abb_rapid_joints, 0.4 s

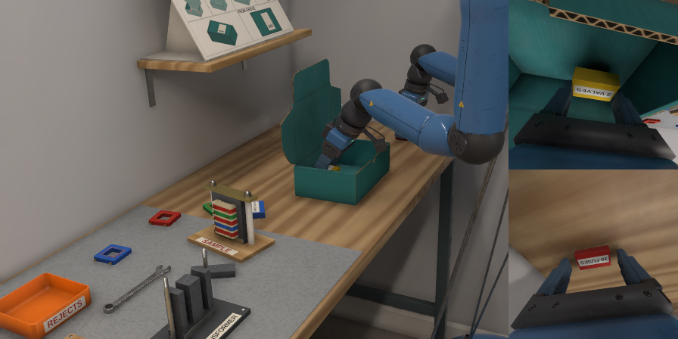R joints 30 -5 105 5 -90 -23, 408 -384 26, 21 -2 -98, 11 99 0, 83. L joints -30 -5 105 -16 -75 32, 473 55 49, 50 1 -86, -2 100 0, 68. Torso joints 722. Base. Camera -143 1323 595, 51 -78 -36, -85 -52 -7
T_ROB_R: MoveAbsJ [30.1,-4.7,105.5,4.9,-89.8,-23.5], vmax, fine, tool0;
T_ROB_R: g_MoveTo 83.0;
T_ROB_L: MoveAbsJ [-30.2,-4.9,105.4,-15.8,-74.7,32.1], vmax, fine, tool0;
T_ROB_L: g_MoveTo 68.3;
Set_torso [721.7];
Set_base [0.0,0.0,0.0];

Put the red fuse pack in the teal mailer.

T_ROB_R: MoveAbsJ [29.8,-4.6,104.1,4.7,-88.5,-23.5], vmax, fine, tool0;
T_ROB_R: g_MoveTo 55.0;
T_ROB_L: MoveAbsJ [-30.2,-5.0,101.4,-16.1,-70.9,33.2], vmax, fine, tool0;
T_ROB_L: g_MoveTo 81.3;
